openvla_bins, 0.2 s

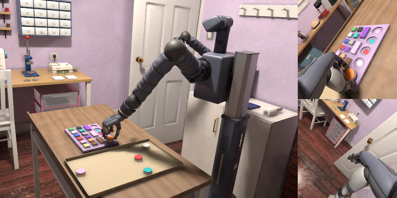R 161 -294 1966, -8 95 30, -74 -26 63, 96, tips 15 -12 123, 21 106 124, 4 106 125, -13 107 122, -28 104 102. L -190 187 1265, -8 95 30, 99 5 12, 20, tips 15 -22 124, 15 -70 125, 6 -45 63, -10 -43 56, -22 -42 51. Camera 616, 8 -95 -30

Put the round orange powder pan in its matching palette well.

128 128 128 128 128 128 255 128 128 128 128 128 128 128 128 128 128 128 128 128 128 128 128 132 129 128 128 128 12 128 128 128 128 128 128 128 128 128 128 128 128 128 128 128
